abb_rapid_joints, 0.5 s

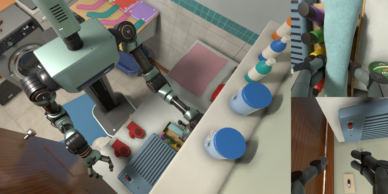R joints -4 12 137 7 -83 -81, 511 -260 1093, 76 0 -64, 0 100 0, 45, tips 0 -32 145, 12 31 146, -12 30 146. L joints 45 3 55 14 -98 -78, 643 217 956, 3 -20 -98, -20 96 -20, 16, tips 0 17 145, 12 -16 146, -12 -16 146. Torso joints 821. Base. Camera 611 -73 2033, -28 24 -93, 64 77 0
T_ROB_R: MoveAbsJ [-3.9,11.8,137.2,7.0,-82.7,-81.3], vmax, fine, tool0;
T_ROB_R: g_MoveTo 45.3;
T_ROB_R: Set_thumb [0.0,-32.0,145.2];
T_ROB_R: Set_index [11.5,30.6,146.5];
T_ROB_R: Set_middle [-11.5,30.1,146.4];
T_ROB_L: MoveAbsJ [44.8,3.0,54.7,13.9,-97.8,-78.3], vmax, fine, tool0;
T_ROB_L: g_MoveTo 15.5;
T_ROB_L: Set_thumb [0.0,16.5,144.6];
T_ROB_L: Set_index [11.5,-15.8,145.6];
T_ROB_L: Set_middle [-11.5,-16.4,145.8];
Set_torso [820.9];
Set_base [0.0,0.0,0.0];

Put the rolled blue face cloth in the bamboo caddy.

T_ROB_R: MoveAbsJ [-3.9,11.9,137.2,7.0,-82.7,-81.2], vmax, fine, tool0;
T_ROB_R: g_MoveTo 45.4;
T_ROB_R: Set_thumb [0.0,-32.1,145.2];
T_ROB_R: Set_index [11.5,31.0,146.8];
T_ROB_R: Set_middle [-11.5,31.1,146.1];
T_ROB_L: MoveAbsJ [46.5,3.1,51.4,13.9,-95.9,-79.0], vmax, fine, tool0;
T_ROB_L: g_MoveTo 0.8;
T_ROB_L: Set_thumb [0.0,-0.6,137.3];
T_ROB_L: Set_index [11.5,-4.0,141.3];
T_ROB_L: Set_middle [-11.5,-2.6,140.9];
Set_base [0.1,0.0,0.0];
